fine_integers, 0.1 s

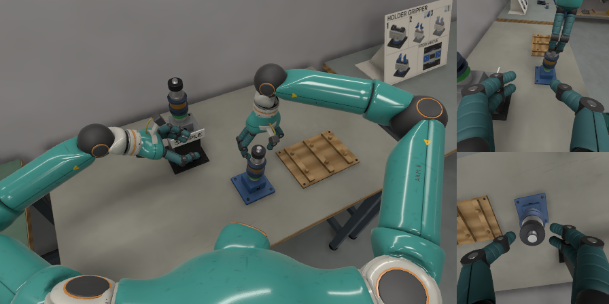R 443 -92 195, -1 0 -100, -27 96 1, 53, tips 0 -36 145, 12 34 147, -12 34 146. L 430 100 232, 35 -77 -53, -91 -42 0, 54, tips 0 36 146, 12 -34 146, -12 -35 147. Base. Camera -65 40 824, 62 -6 -78, -6 -100 3
44260,-9189,19505,4306,-31055,-84,5338,0,-3622,14509,1151,3446,14662,-1151,3406,14613,42954,9984,23200,19971,-12794,11022,5379,0,3602,14560,1152,-3428,14627,-1151,-3546,14692,0,0,0

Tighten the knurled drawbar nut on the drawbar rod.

44168,-9205,20722,4318,-31095,-85,5387,0,-3617,14512,1152,3484,14668,-1152,3433,14609,42953,9988,23209,19971,-12795,11025,5399,0,3561,14574,1151,-3402,14624,-1151,-3650,14694,1,2,0
